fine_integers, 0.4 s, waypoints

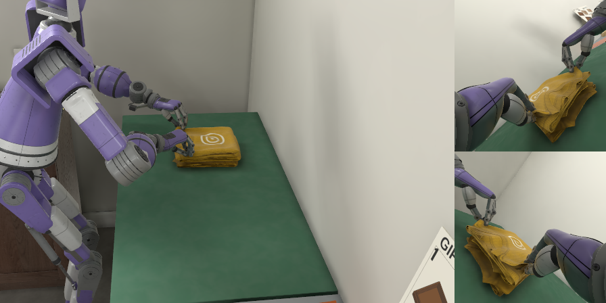R 439 -22 74, 53 21 -82, 76 30 58, 0, tips 13 40 125, 21 53 126, 5 47 124, -12 47 122. L 465 174 71, 45 -35 -82, -64 51 -57, 0, tips 13 -40 125, 22 -53 126, 4 -47 124, -13 -47 122. Base. Camera 94 -1563 985, 27 83 -50, 96 -28 4
43945,-2184,7416,15267,22413,7121,0,1301,4015,12501,2102,5280,12622,466,4704,12403,-1243,4722,12181,46542,17440,7097,-12063,24905,-7839,0,1283,-4033,12489,2176,-5266,12636,416,-4685,12437,-1270,-4692,12164,0,0,0

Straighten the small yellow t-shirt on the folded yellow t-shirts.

44331,-1884,7179,15267,22414,7120,0,1535,4465,12300,2083,5137,12524,413,5194,12444,-1243,5238,12179,46851,17218,6697,-12063,24907,-7837,0,1523,-4384,12287,2111,-5023,12438,415,-5139,12480,-1269,-5208,12162,0,-22,0
